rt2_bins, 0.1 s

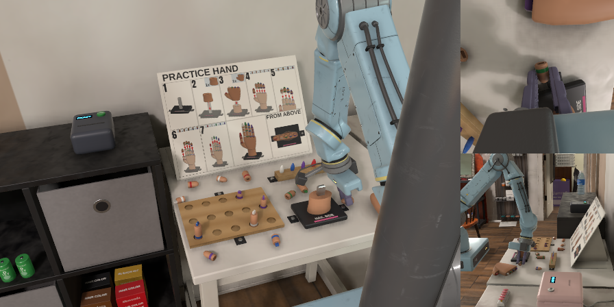R 443 -116 16, -15 -26 -95, -99 9 13, 16. Base. Camera -216 359 608, 83 -23 -51, -28 -96 -3

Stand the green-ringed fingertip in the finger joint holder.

0 128 129 132 128 128 129 220 128 128 128
